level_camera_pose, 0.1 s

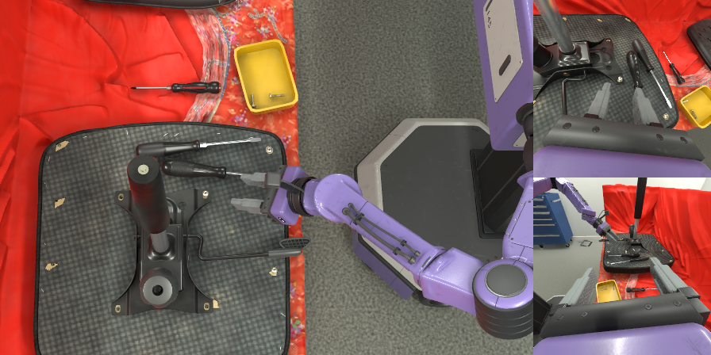R 24 1278 991, -8 26 -96, -98 -20 2, 94. L 31 1445 536, -74 61 27, 34 0 94, 40. Camera 1609, 5 93 36, 100 -5 0
R506820498492526404402480502094 L508861384426561527534500594040

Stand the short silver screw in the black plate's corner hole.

done
